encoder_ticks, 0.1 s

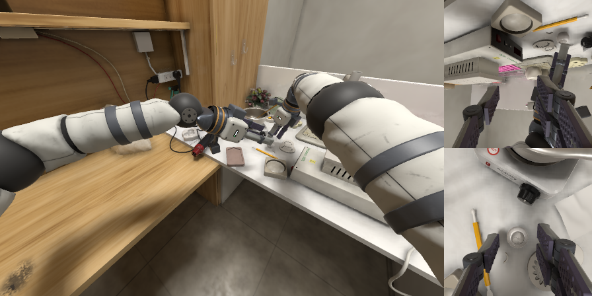R joints 124 -7 -57 40 70 -68 119, 644 -291 813, 29 9 -95, 49 -87 7, 46. L joints 112 16 93 88 -84 -31 -6, 490 -167 923, 23 -85 -47, 97 26 0, 46. Torso joints 384. Camera 147 -10 1156, 78 -10 -61, -12 -99 0
3462,1972,1402,2507,2847,1271,3405,46,3326,2235,3101,3053,1095,1694,1980,46,384

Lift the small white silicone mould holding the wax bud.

3450,1975,1406,2503,2849,1282,3403,46,3326,2235,3100,3053,1093,1695,1983,46,384
